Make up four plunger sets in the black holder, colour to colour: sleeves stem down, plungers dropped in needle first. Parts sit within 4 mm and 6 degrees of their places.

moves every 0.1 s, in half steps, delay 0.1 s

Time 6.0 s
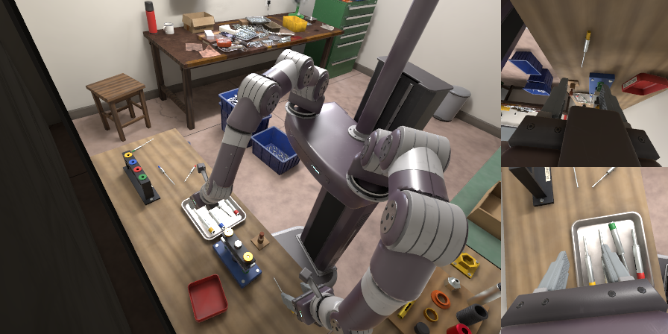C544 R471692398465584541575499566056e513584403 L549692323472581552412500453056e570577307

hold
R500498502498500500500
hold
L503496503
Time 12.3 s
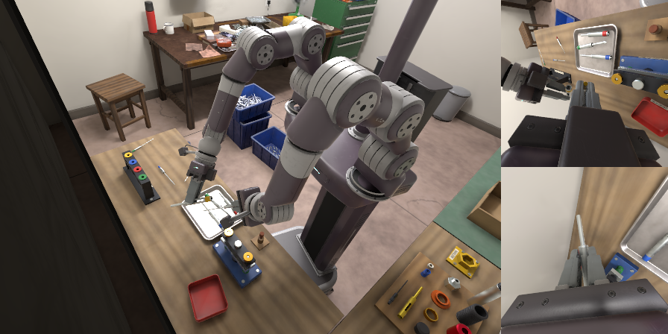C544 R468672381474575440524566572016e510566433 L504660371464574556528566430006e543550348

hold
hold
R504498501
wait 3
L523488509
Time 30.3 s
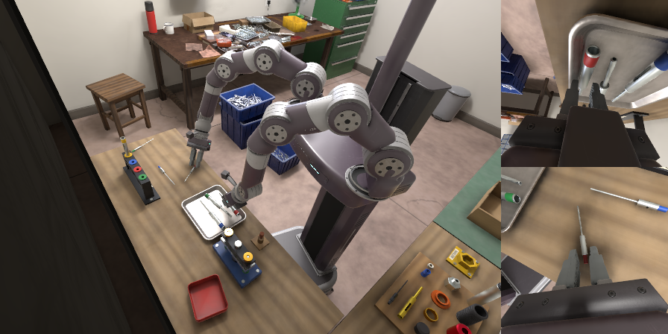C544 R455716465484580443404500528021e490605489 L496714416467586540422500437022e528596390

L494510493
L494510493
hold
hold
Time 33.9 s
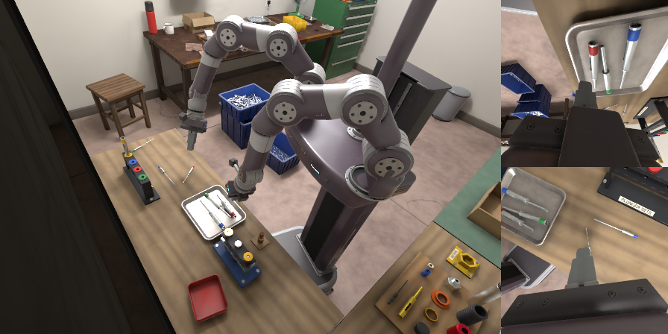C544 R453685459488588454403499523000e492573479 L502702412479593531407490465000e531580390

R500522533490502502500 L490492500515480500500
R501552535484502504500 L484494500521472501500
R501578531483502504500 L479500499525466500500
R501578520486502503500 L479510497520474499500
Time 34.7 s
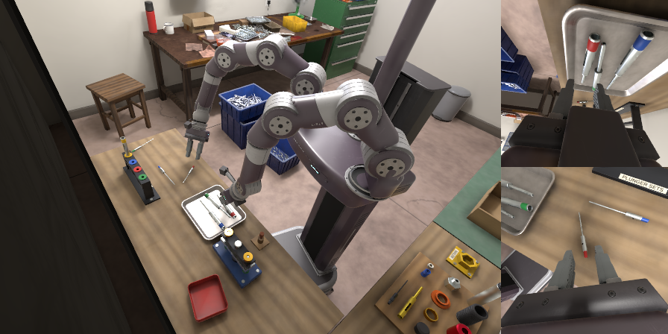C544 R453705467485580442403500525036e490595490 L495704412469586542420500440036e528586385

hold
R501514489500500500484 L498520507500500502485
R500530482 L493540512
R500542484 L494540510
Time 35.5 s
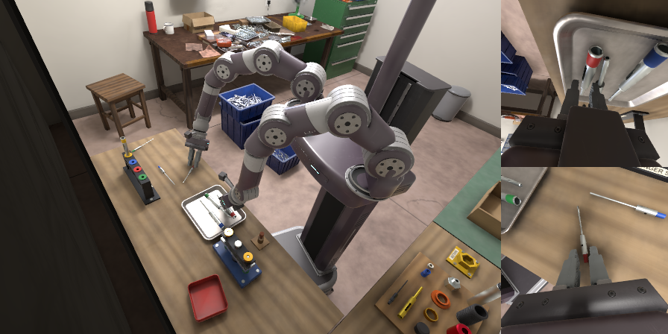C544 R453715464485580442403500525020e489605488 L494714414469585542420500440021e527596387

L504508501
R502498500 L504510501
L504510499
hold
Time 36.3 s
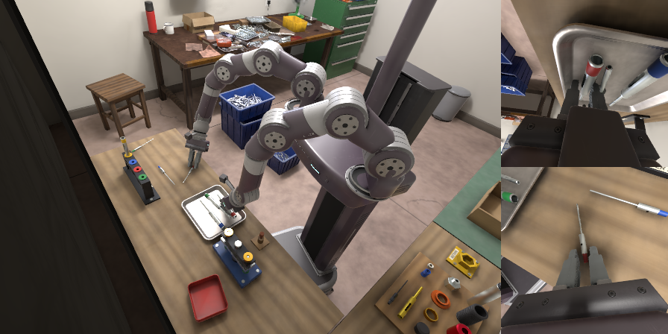C544 R453716464485580442403500525019e489607488 L495717414468585542420500440018e527599387

hold
hold
hold
hold
R501472498502498500500 L502470500
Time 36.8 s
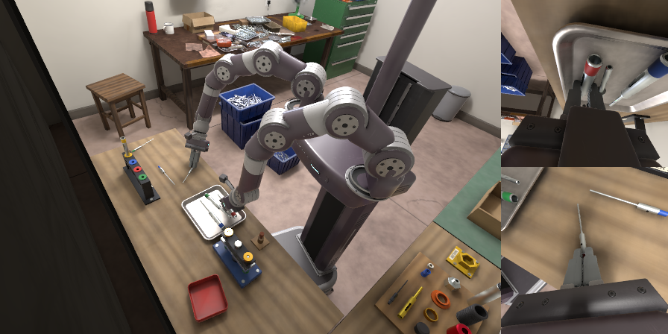C544 R453716464485580442403500525006e489607488 L495717414469585542420500440016e527599387

R501444496504498499500 L504442499498502500500
R504420491508498498500 L509428496494508500500
R503406487510496498500 L519434493488518501500
R501398479512496497500 L529458491480530501500
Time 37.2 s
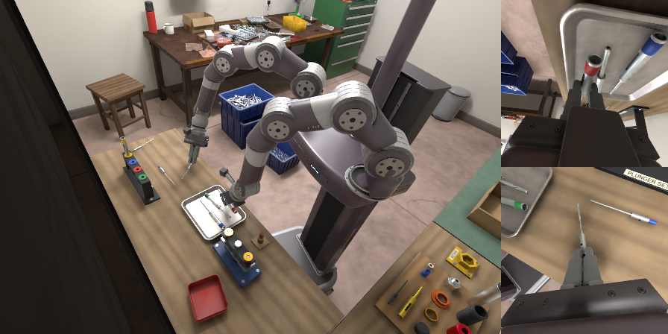C544 R453706463486582445403499524006e489596486 L495707414469586541419498442016e528589387

R498398474514494497500 L538486486473540501500
R498402468516494496500 L539498484469546500500
R497404462516494496500 L536500481469546501500
R497404453516494496500 L531500476469546501500
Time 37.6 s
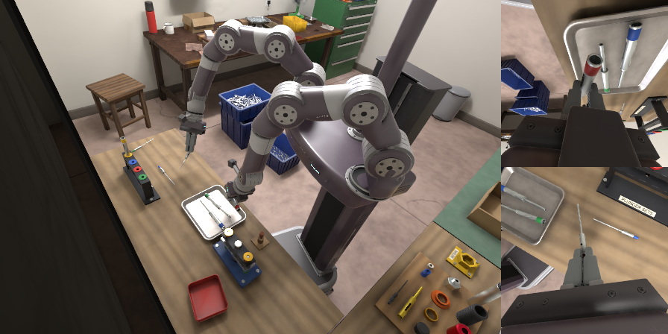C544 R452686458489588453402499521006e491574478 L502702411479593532406490467016e531581389

R497406447516494496500 L527498475469546501500
R496412443516496496500 L522496472468546502500
R495416437514496497500 L517496471470546503500
R495424429514496497500 L513494468470546503500
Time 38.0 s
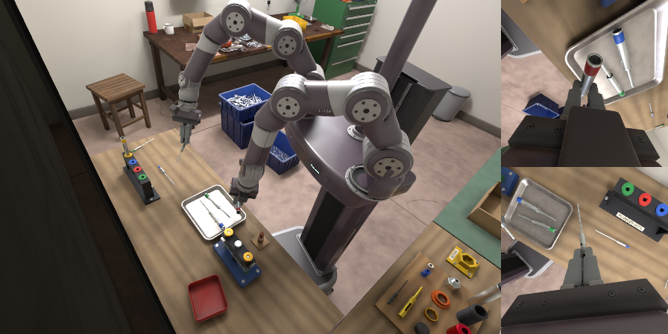C544 R451666448493593464401499517006e496557467 L507702406486598516401485505016e533578392

R498436426512496497500 L508492467468544504500
R499456432508496498500 L502490468468544504500
R500474444506498499500 L496488468468544504500
R502488468 L490486469468544504500
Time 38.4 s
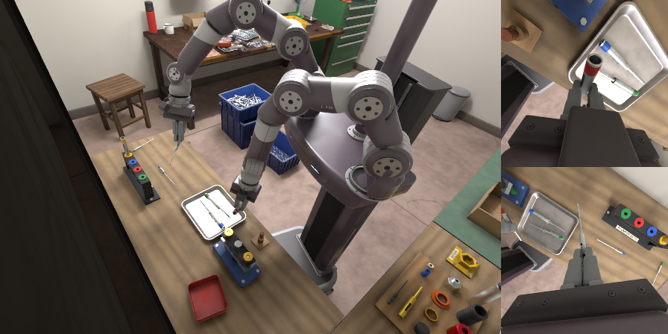C544 R450653434496596473401500514006e501549456 L508700399486599498409488541016e534576395

L486484468468544504500
L482482469468544504500
Re498502499 L477480473466544504500e505500511
L471476474466542504500
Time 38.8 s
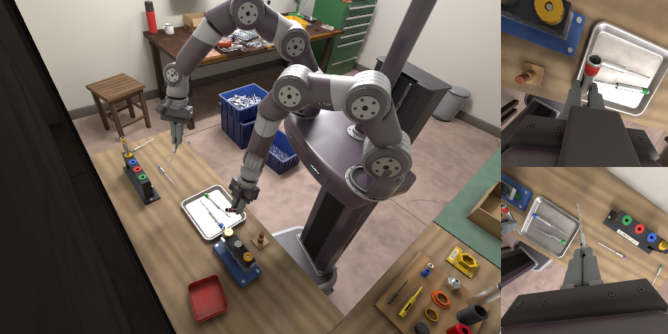C544 R450652430496597474401500514006e502548453 L505697392480596481429500570016e534574398

L467474475467542506500
R501498498 L464474478465542507500
L456472480465542507500
L453470485465540507500
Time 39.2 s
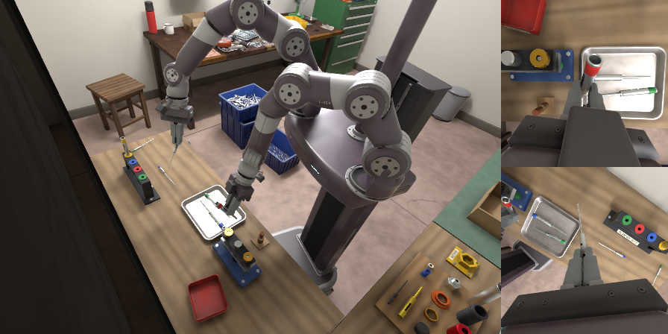C544 R450652430496597474401500514006e502548453 L497692387468588465455518587016e535574400

L450468488463540509500
L447466493463540509500
L444466498461538510500
L443468502462536512500
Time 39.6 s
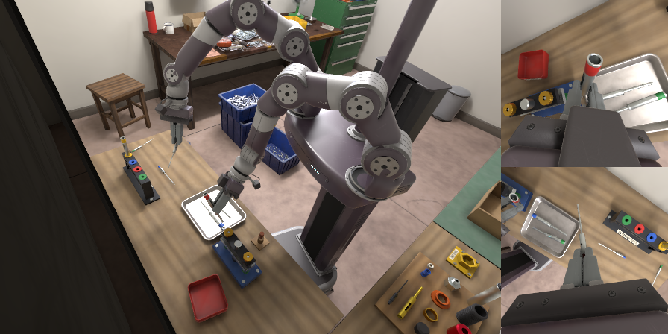C544 R450652430496597474401500514006e502549453 L486686384452576456481541589016e534576402

L442468506462536514500
L441466513460536514500
L442468517460536514500
L444470522458534515500
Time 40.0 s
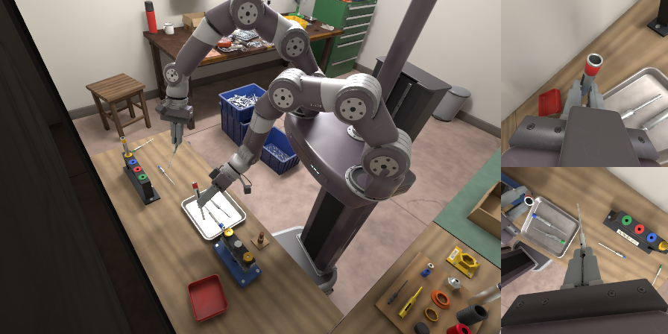C544 R450652430496597474401500514006e502548453 L472679386434557452500564576016e533581405

L445472528459534517500
L451474533461532518500
L457478533464528519500
L467484531469522518500
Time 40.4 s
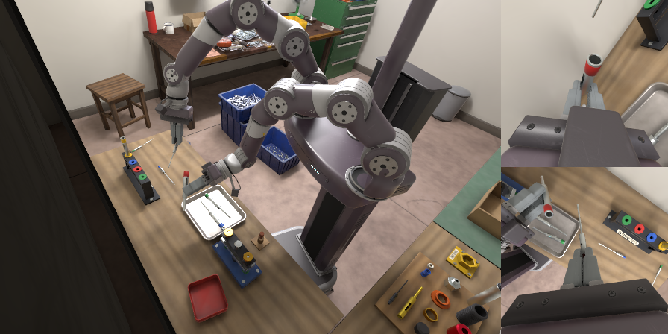C544 R450652430496597474401500514006e502548453 L460674392417535457509585552016e531588407

L478492526476516512500
L491496515487510507500
hold
hold
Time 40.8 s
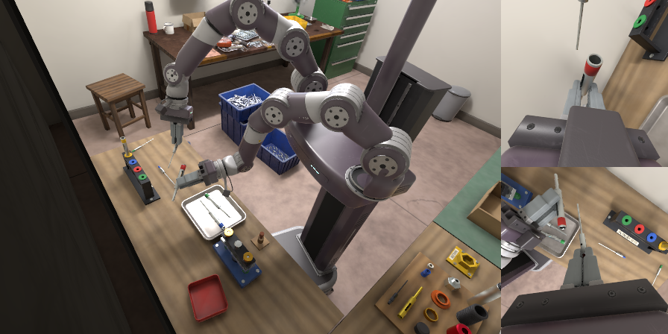C544 R450652430496597474401500514006e502548453 L454672397409520463506593535016e530596408

hold
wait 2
L503498497
hold
hold
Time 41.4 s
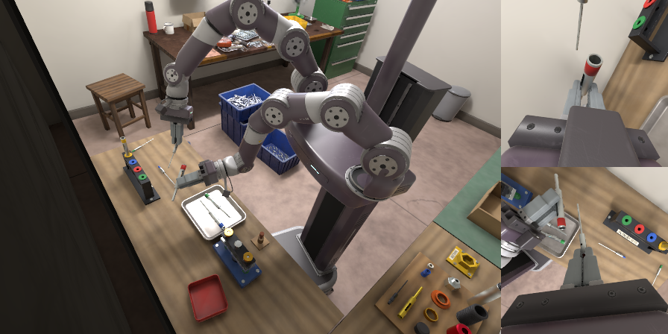C544 R450652430496597474401500514006e502548453 L454672397409520463506593535016e530596408

hold
B500498501
L502498500 B500493506
B500484512
B501476518
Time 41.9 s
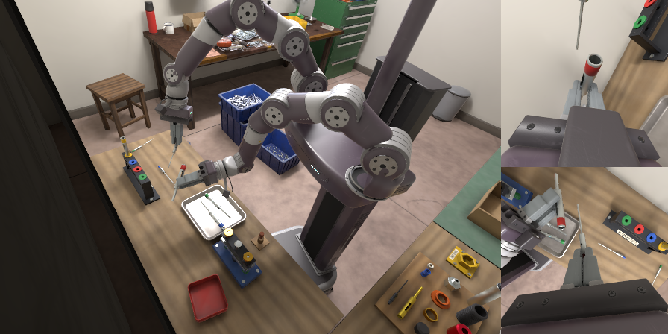C544 R450652430496597474401500513006e501548454 L454672397409520462506593536016e530596409

B501468524
B501460529
B502454534
B503449538
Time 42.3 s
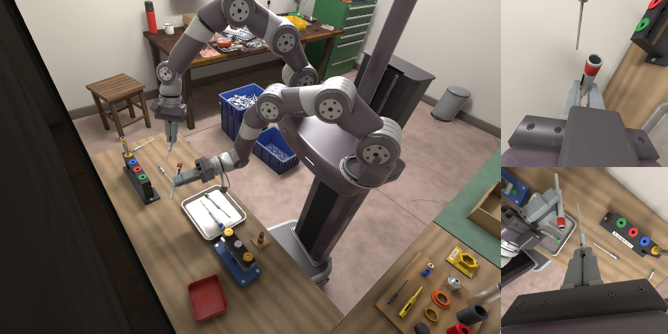C544 R444652432498597474400500507006e494549459 L451672400412520456503593536016e525596417

B503444542
B503440545
B503436547
B503434549
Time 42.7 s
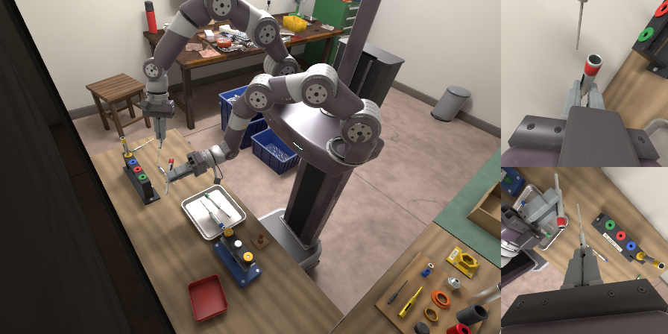C544 R433652435502597474400500494006e479549468 L444672404418520446499593536016e516596430

B504434550
B504434550
B504435548
B503437546
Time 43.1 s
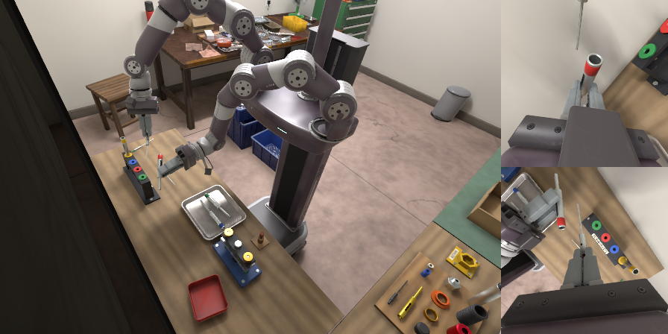C544 R420652438505597474402500479006e461549477 L436672409427520434493593535016e503596445

B503441544
B503446541
B502451537
B502457533
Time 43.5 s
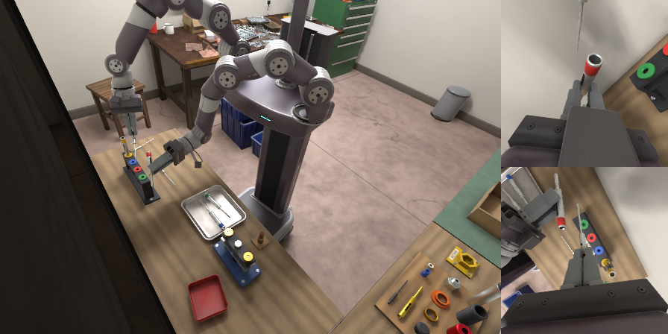C544 R409652438509596475406500467006e444548482 L428672411437520425489593534016e490596456

B501463527
B501470522
B501479516
B501488510
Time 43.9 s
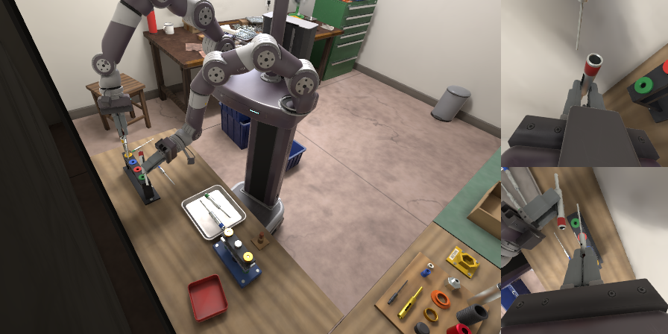C544 R401652437511597476409500459006e433548485 L423672412443520420486593533016e481596462

hold
hold
hold
hold
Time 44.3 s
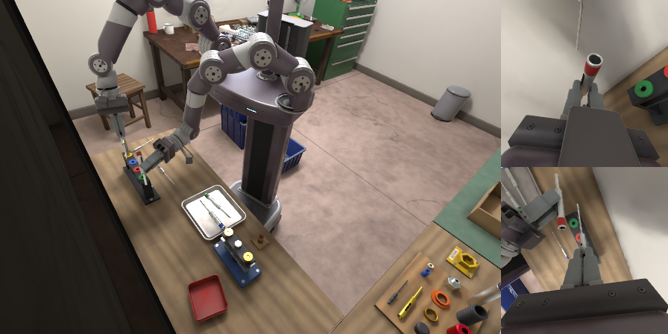C544 R400652436511597477410500457006e430548485 L422672412445520419485593533016e479596463

hold
hold
hold
hold
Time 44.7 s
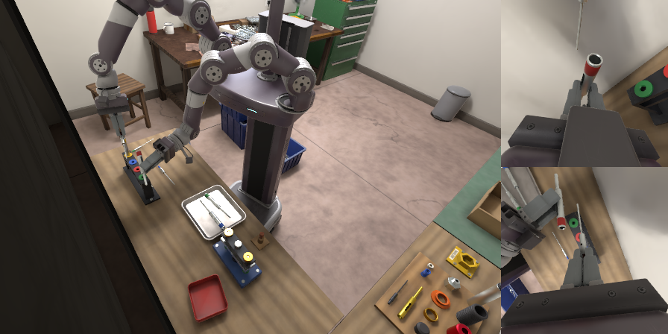C544 R400652437511597476410500457006e430549485 L422672412445520419485593533016e479596463

R499492529
R496488557
R499490568
R505494563500498500500
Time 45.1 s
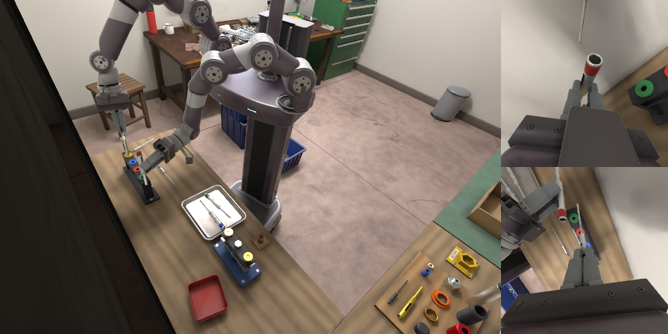C544 R399651442511596476410500457006e430546488 L422672412445520419485593533016e479596463

R516504546502498500500
R523510527
R525512508
R521510495
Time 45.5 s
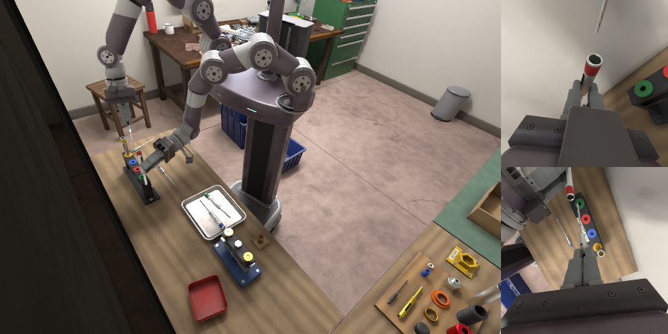C544 R401652452512596476410500456006e431544493 L422672412445520419485593533016e479596463

R517508487
R515506484
R514506480
R515508476
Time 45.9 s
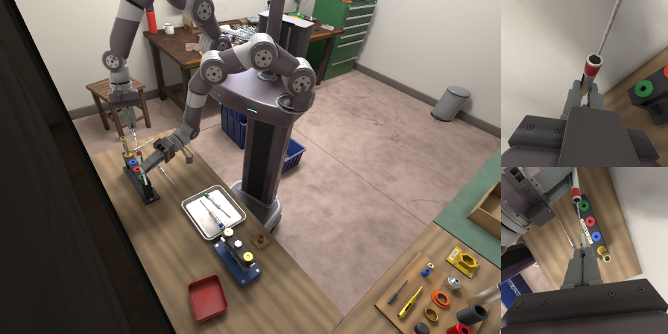C544 R405655450512597477410500456006e432544491 L422672412445520419485593533016e479596463

R520512464
R524516455
R523514459
R517510471498500499500
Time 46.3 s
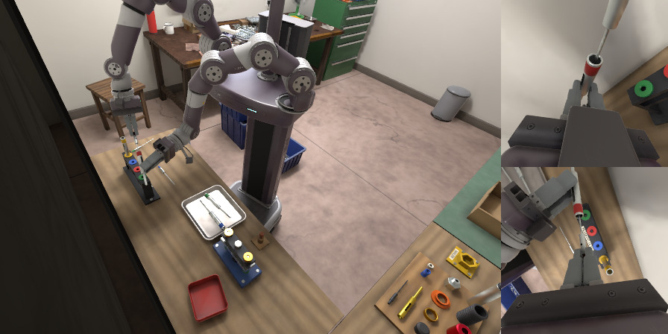C544 R408658443512597477410501456006e433547486 L422672412445520419485593533016e479596463

hold
R504498499
R502498501
hold
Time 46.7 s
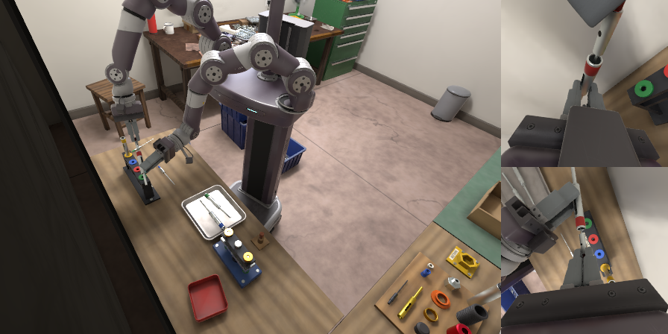C544 R410659439512596476410501456006e433549483 L422672412445520419485593533016e479596463

hold
hold
R503498497500500502500
R505498495
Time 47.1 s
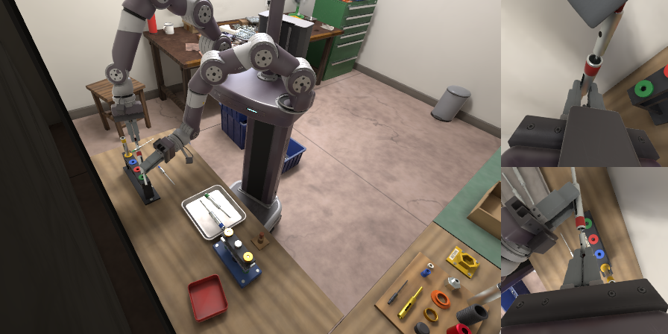C544 R410659439512596476410501456006e433549483 L422672412445520419485593533016e479596463

R506500492
R508500490
R508500490
R508500492
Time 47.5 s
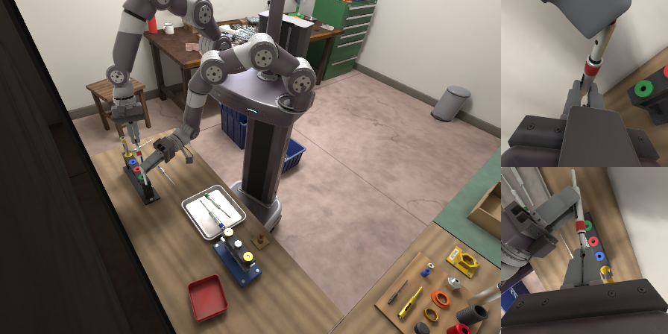C544 R411660437512597477410500456006e433549482 L422672412445520419485593533016e479596463

R506502492
R506502492
R508502492
R508502492
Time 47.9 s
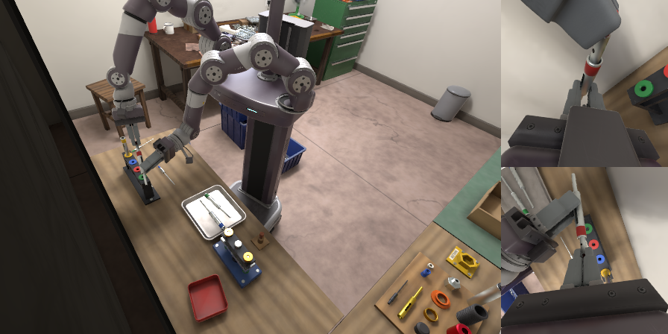C544 R412661435512597477410500456006e434550481 L422672412445520419485593533016e479596463

R508502490
R508500490
R506500492
R506502492
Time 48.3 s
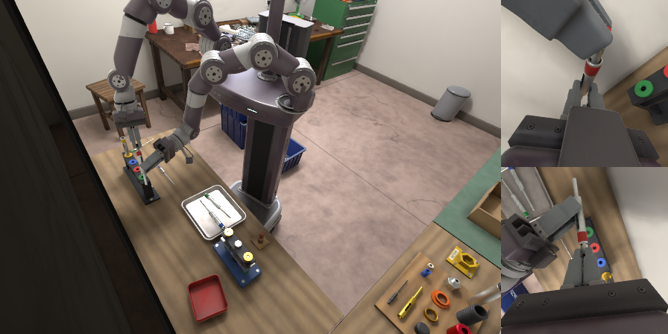C544 R413662433512597477410500456006e434551479 L422672412445520419485593533016e479596463

R508502492
R508502490
R506500492
hold
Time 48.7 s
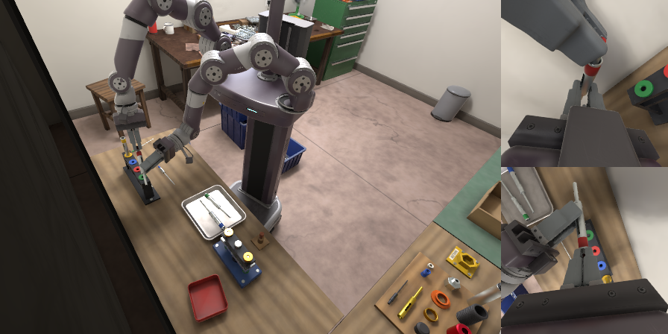C544 R414663431512597477410500456006e434552478 L422672412445520419485593533016e479596463

hold
hold
R502498501500500500516
hold
hold
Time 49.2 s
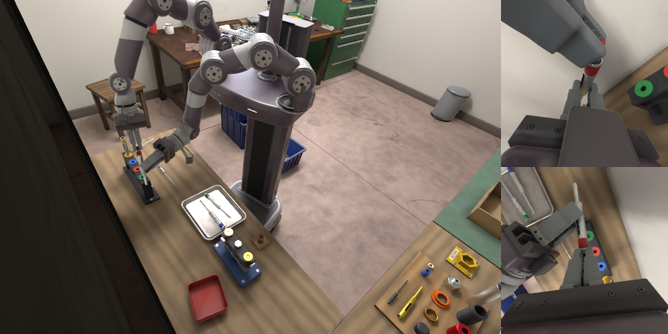C544 R414663431512597477410500456021e434552478 L422672412445520419485593533016e479596463

hold
hold
hold
R495480520500498502514 L502496516505500503500
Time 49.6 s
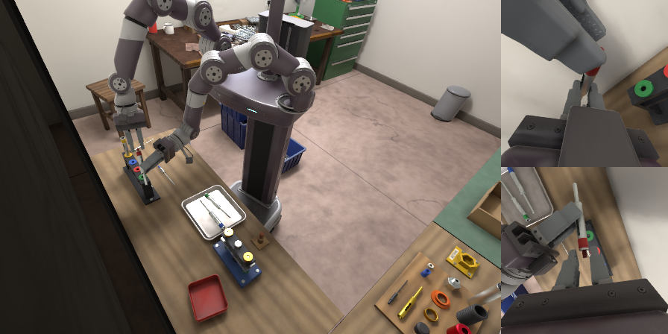C544 R414663431512597477410500456022e434552478 L422672412445520419485593533016e479596463

R483464539501494506500 L501496529509500504500
R475462556504482516500 L501496531514500507500
R469470564506470523500 L501496522517500510500
R465486565509460529500 L502498516519500510500
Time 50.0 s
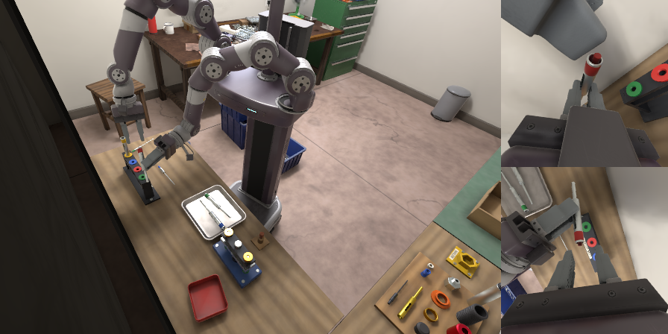C544 R410657438508597478413496451036e435547483 L422672416444523420483591538016e479593466

R462504563511456528500 L501498514519502510500
R465516556511454526500 L503498514520502507500
R469520551511452526500 L504498516520500507500
R473522548510452524500 L504498516519500510500
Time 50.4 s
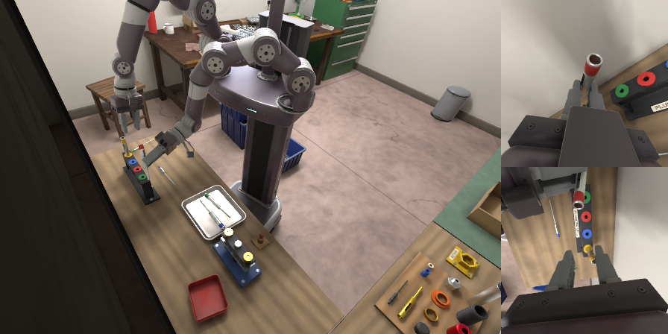C544 R402657451495599484435485426036e435544488 L422672420442531425477583551016e480589466

R474524544508452523500 L504498516519500510500
R475528541507452521500 L501498514519500510500
R477530539509450520500 L501500514519500510500
R476530537509450520500 L501498514519502510500
